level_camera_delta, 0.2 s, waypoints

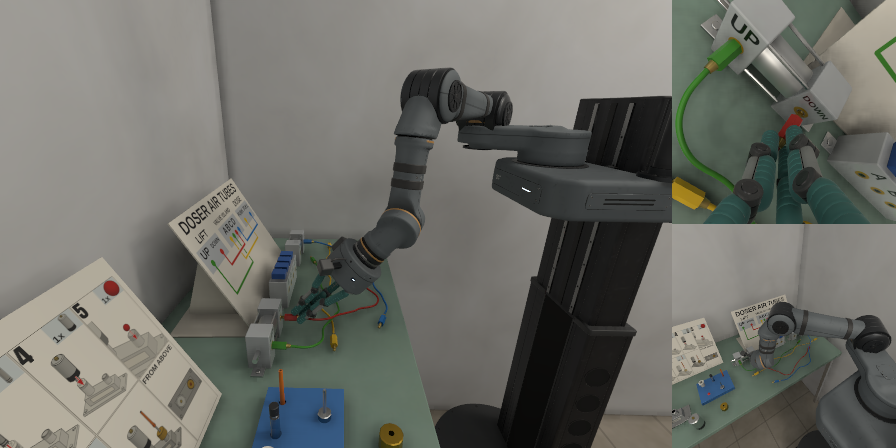R -73 426 606, -66 74 10, -74 -67 3, 9. Base. Camera 477, 0 34 94, 100 -1 0

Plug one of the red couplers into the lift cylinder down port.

R485500500505500501491 B500500500
